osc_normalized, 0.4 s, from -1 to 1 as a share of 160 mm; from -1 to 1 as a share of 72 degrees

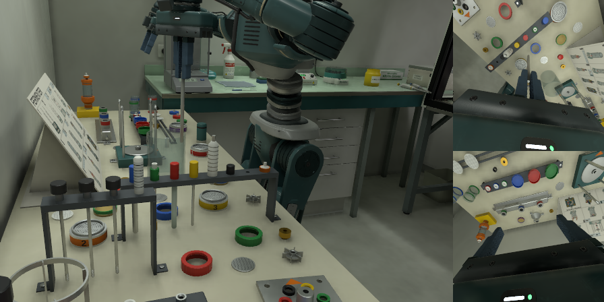R 368 -419 333, 39 0 -92, -1 100 0, 110. L 383 320 343, 1 1 -100, 65 -76 0, 7. Base. Camera 558 1124 449, -31 -89 -32, -95 31 5

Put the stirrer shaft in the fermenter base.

[0.000, 0.000, 0.000, 0.000, 0.000, 0.000, -1.00, -0.047, -0.599, 0.011, 0.003, -0.006, -0.178, 0.99, 0.000, 0.000, 0.000]
